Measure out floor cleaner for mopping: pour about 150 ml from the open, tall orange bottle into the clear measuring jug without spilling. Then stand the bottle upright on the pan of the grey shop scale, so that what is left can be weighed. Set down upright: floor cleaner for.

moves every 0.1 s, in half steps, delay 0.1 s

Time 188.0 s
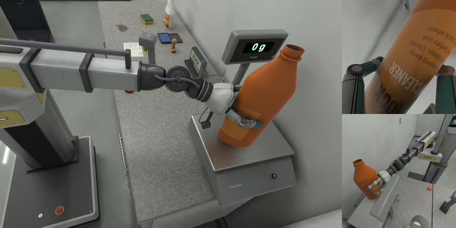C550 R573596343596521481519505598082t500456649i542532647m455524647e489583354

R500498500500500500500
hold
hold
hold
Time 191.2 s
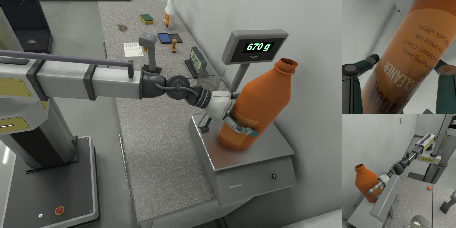C550 R572604344596521481519504598109t500438646i554533647m445531647e488591355

R456500510t500492501i510505500m490507500
R443500511t500490500i510505499m490506499
R429500513t500490500i509505500m492505500
R422500514t500491500i506503500m495503500
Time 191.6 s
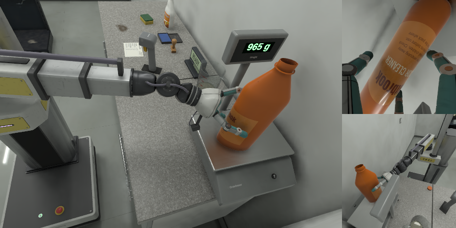C550 R563604346596521481519504598136t500426647i566539647m433539647e477591357

R423500513t500493500
R432500512t500496500
R450500509
R466500507
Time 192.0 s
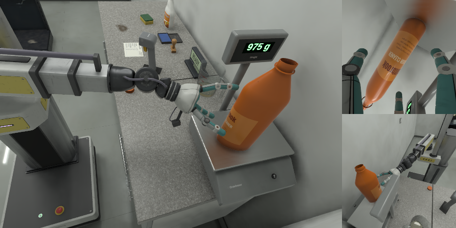C550 R549604349596521481519504598142t500418647i571541647m429541647e465591359

R482500502
hold
hold
hold
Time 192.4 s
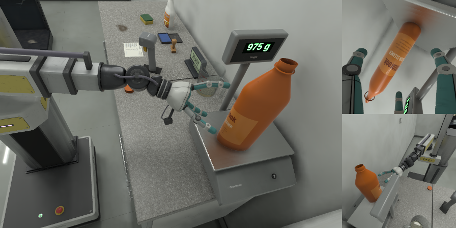C550 R544604350596521481519504598142t500418647i571541647m429541647e461591359

hold
hold
R502498501
hold
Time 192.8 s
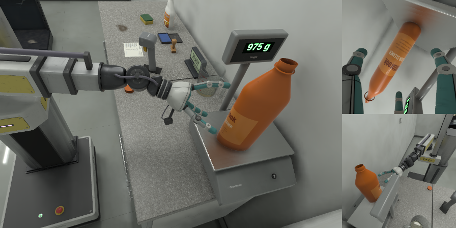C550 R545604350596521481519504598142t500418647i571541647m429541647e461591359

hold
hold
R510500497t500503500i497498500m503499500
R523500496500502500500t500507500i494496500m506497500
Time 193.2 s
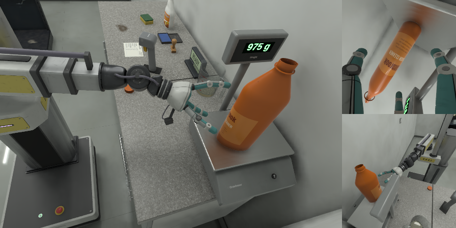C550 R545604350596521481519504598142t500418647i571541647m429541647e462591359

R543498492503502499500t500510500i492495500m508495500
R558498491503502499500t500510499i492495499m509495499
R570498489503502499500t500507502i491495503m509495503
R572498488503504499500t500496500i501501500m499501500
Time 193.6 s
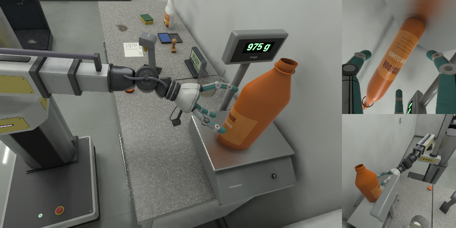C550 R554604348596521480520503598125t500429647i561535647m439535647e473591358

R568498488t500497500i500500499m499500500
R562498488503502499500t500500499m499500498
R552498491503502499500t500505499i499499499
R541498493t500508501i493496501m507496501
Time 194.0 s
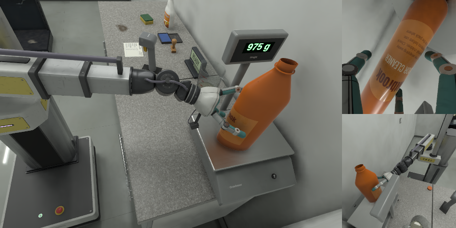C550 R568603345596520478522501598124t500428647i560535647m440535647e486591357

R527498495t500520501i475486501m524486501
R516498497t500502500i497498500m504498500
Rt500495499i507504499m494504499
hold
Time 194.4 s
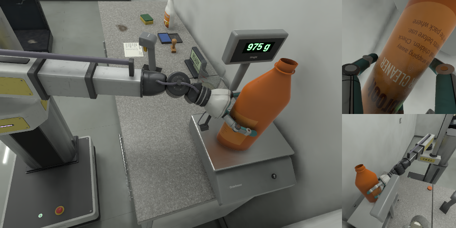C550 R574603345595520478523500597098t500440648i548528648m452527648e490591357

hold
R500500500
Rt500511500i492495500m508495500
R500500500500502500500t500531501i486492501m513492501
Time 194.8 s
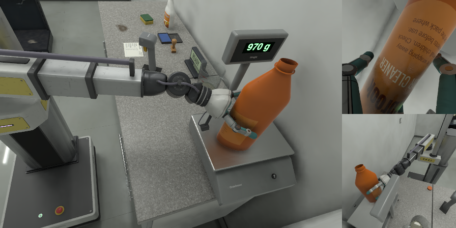C550 R574603345595520478523500597121t500432647i559534647m441534647e490591357

Rt500522504m513492501
Rt500526499i489494499m511494499
Rt500529495i491494499m508495499
Rt500530494i491493498m508495498
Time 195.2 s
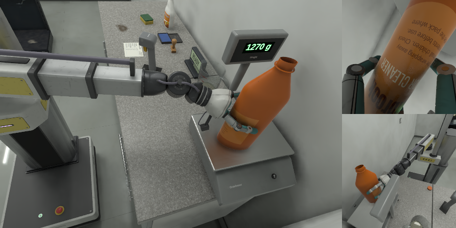C550 R574603344595520477523500597088t500453650i547529647m454528647e490591357

Rt500530492i491491499m510490498
R500500500i491487499m511484498
Rt500525493i492485500m512478498
Ri492484500m511477498
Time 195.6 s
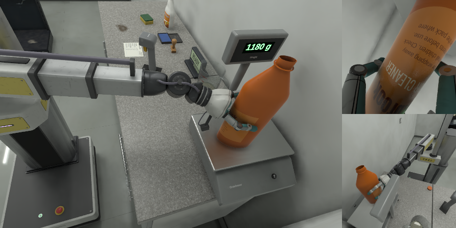C550 R574603344595520477523500597086t500460649i546534646m454532646e490591357

hold
R497498501
hold
R498498499
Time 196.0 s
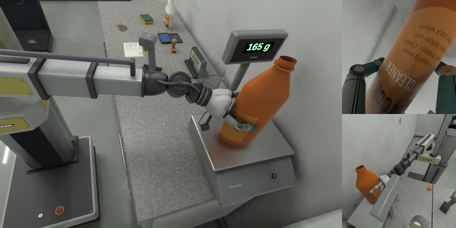C550 R574603345595520477523500597086t500460649i546534646m454531646e490591357

hold
R498488499e499490497
R498472499e499474497
R498458499e499460497
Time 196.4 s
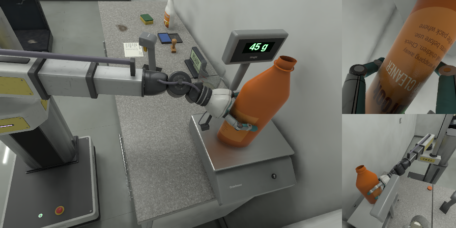C550 R574602345595520477524500597085t500459649i547533646m455530646e490589357

R497456501e498460499
R497466501e498470499
Re500486500
hold
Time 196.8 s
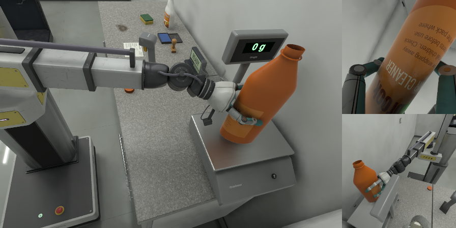C550 R574595345595520477523500597085t500459649i547533646m455530646e490582357

hold
hold
hold
R489498500497500501500
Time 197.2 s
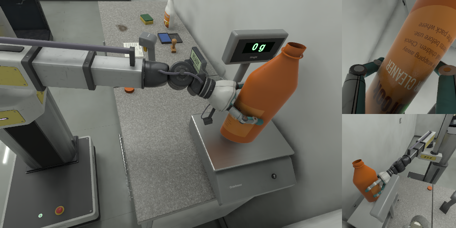C550 R574595345595520477523500597085t500459649i547533646m455530646e490583357

R480498501495498502500
R465498502492498504500
R453500502488498504500
R433500503481498506500
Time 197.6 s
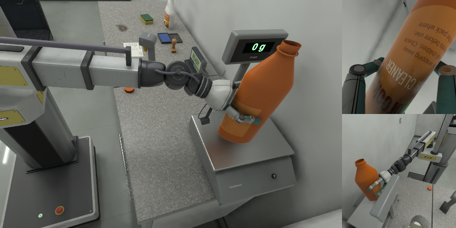C550 R569595345595520477522504597085t500459649i546533646m455530646e484582357

R417502506476496506500
R403502510471496509500
R398504512469496510500
R396506516469496510500
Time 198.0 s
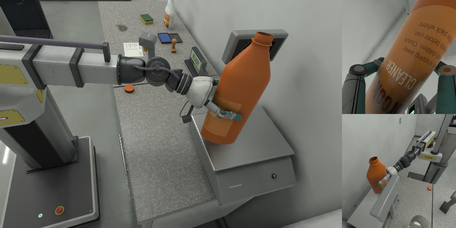C550 R555595346595521476520519596085t500459649i546533646m455530646e471582359

R396506518468496512500
R397510520467496514500
R399512527467496516500
R407516534469496516500
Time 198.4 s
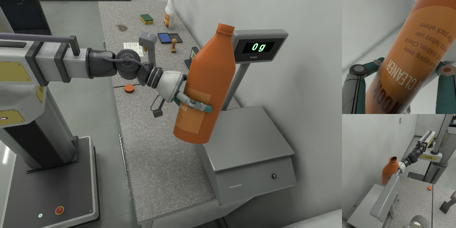C550 R531597351593524474514544589085t500460649i546534646m455530646e446582364

R417518542468496518500
R437524552468496523500
R457530561470498525500
R485534571473500528500
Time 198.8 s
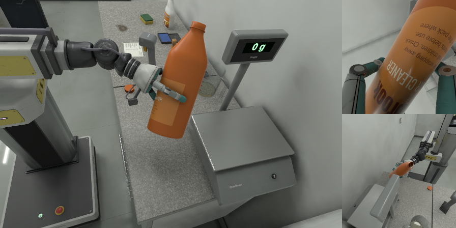C550 R516601360590531470504564577085t500460649i546534646m455530646e436582374

R509536576475500529500
R528536574476500530500
R535534568477502528500
R539528557478502526500
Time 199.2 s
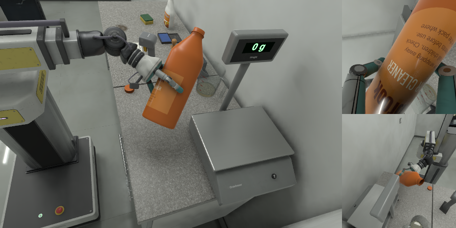C550 R518609375583543464490575566085t500460649i545535646m454530646e446582390

R539522546479500524500
R537516533479500524500
R532512522479500522500
R529510513480498520500
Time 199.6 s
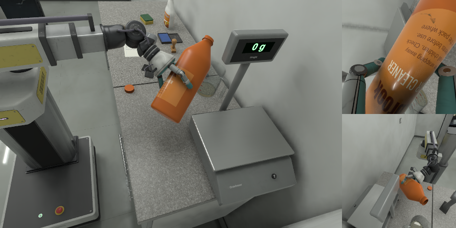C550 R526613383575550456478581555085t500460649i544535646m454530646e459583400

R528506506481498518500
R523504500483498517500
R518502498484498514500
R512500496488500510500
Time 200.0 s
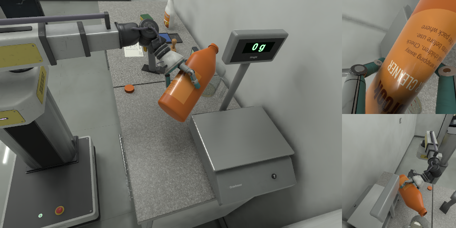C550 R532615384569553451467583544085t500460649i544535646m453530646e467582403

R508500496488500509500
R505500498
R503500497495500502500
hold
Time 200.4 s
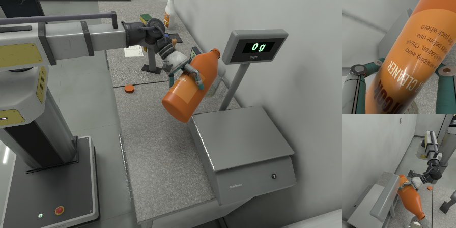C550 R534615383567554448463584540085t500460649i544535646m453530646e470582404

hold
hold
hold
hold
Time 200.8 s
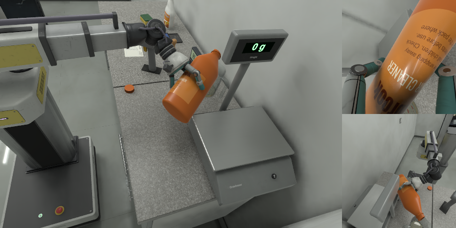C550 R534616383567554448463584539085t500460649i544535646m453530646e471583404

hold
R496498501
hold
hold
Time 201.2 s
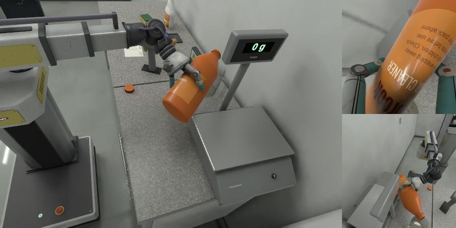C550 R534616383567554448463584539085t500460649i544535646m453530646e470583404

hold
R498498499497500501500
R496498499497500503500
R496498499494500504500
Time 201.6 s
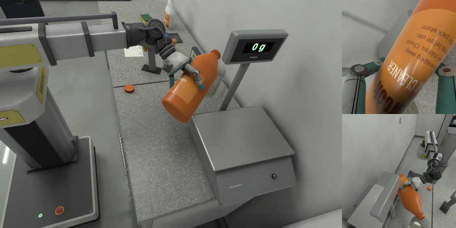C550 R534616383566554448463584539085t500460649i544535646m453530646e471583404

R496496499492500505500
R496496499491500507500
R494498498491500507500
R494496498492500505500
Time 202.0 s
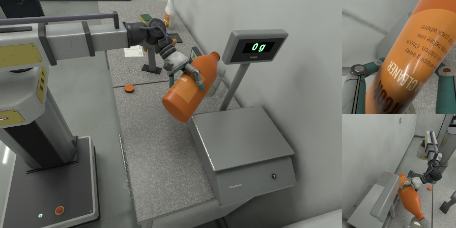C550 R534616382564554445459584535085t500460649i544535646m453530646e471583406

R496496499492500504500
R496496499494500504500
R498496499494500504500
R498496499
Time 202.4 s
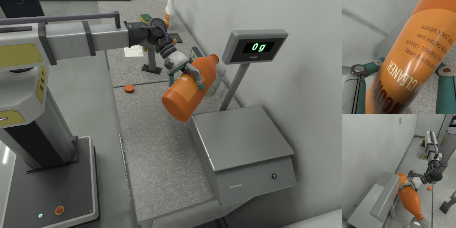C550 R533615382563553443456585531085t500460649i544535646m453530646e472583406

R498496499497500503500
R496496499497500501500
Rm506492500
R497498501498500499500m510486500
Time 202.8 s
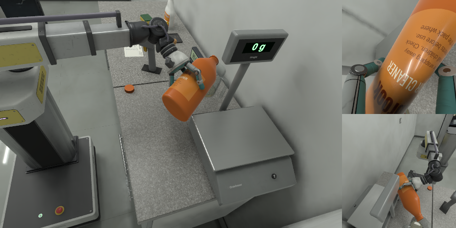C550 R533615381562553442455584529085t500460649i544535646m453531646e473582407

Rm512481499
Ri493482500m511476499
hold
Rm511478498
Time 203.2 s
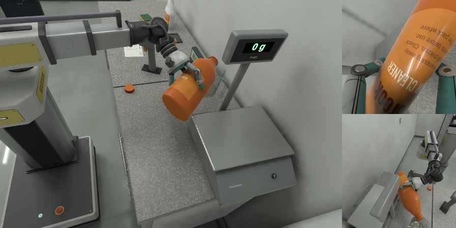C550 R533615382561553441455585528085t500461649i545536646m454532646e473582407

hold
hold
hold
R497500501503500497500
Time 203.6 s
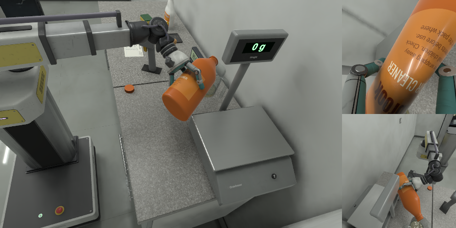C550 R533615382561553441455585528085t500461649i545535646m454532646e473582407

R497502501506500496500
R497504501511500493500
R499504502511500493500
R499504504511500493500
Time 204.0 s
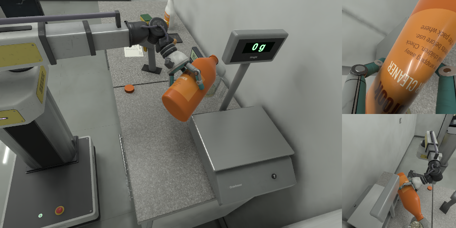C550 R533615382563554444457584533085t500461649i545536646m454532646e472582406

R499502504509500493500
hold
hold
hold
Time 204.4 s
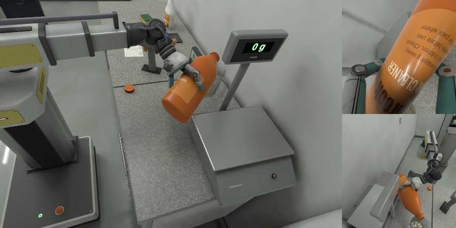C550 R534616382565554447460584537085t500461649i545536646m454532646e471583405

hold
hold
hold
hold
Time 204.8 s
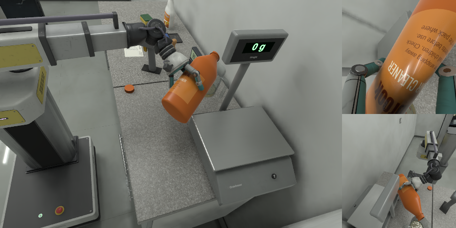C550 R534616382565554447460584537085t500461649i545536646m454532646e471583405

hold
hold
hold
hold
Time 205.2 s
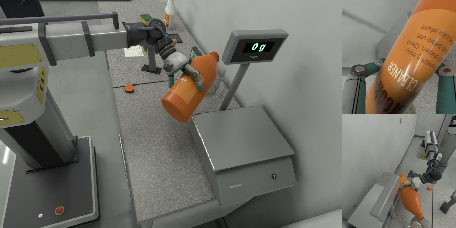C550 R534616382565554447460584537085t500461649i545536646m454532646e471583405

hold
hold
hold
hold
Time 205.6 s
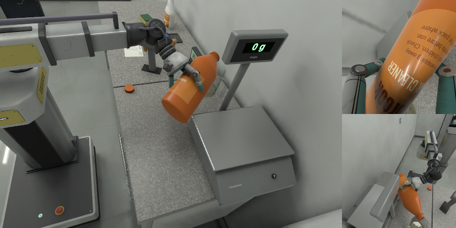C550 R534616382565554447460584537085t500461649i545536646m454532646e471583405

hold
hold
hold
hold
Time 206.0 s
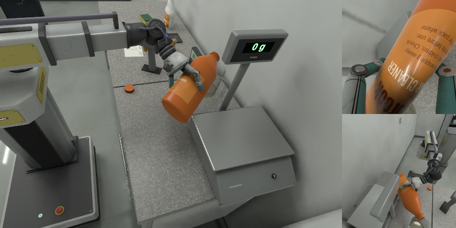C550 R534616382565554447460584537085t500461649i545536646m454532646e471583405

hold
hold
hold
hold
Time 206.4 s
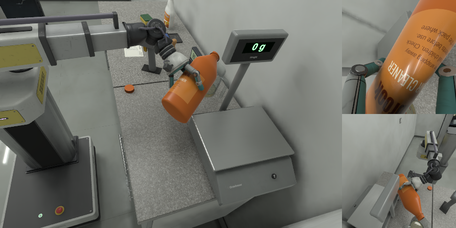C550 R534616382565554447460584537085t500461649i545536646m454532646e471583405

hold
hold
hold
hold
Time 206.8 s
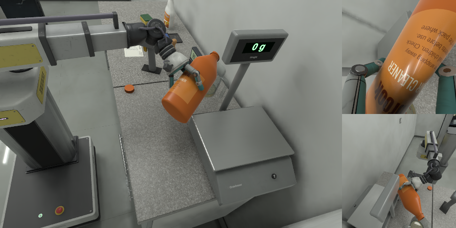C550 R534616382565554447460584537085t500461649i545536646m454532646e471583405

hold
hold
hold
hold
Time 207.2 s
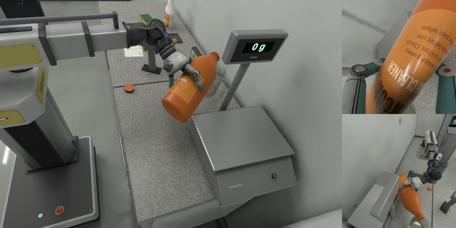C550 R534616382565554447460584537085t500461649i545536646m454532646e471583405

hold
hold
hold
hold
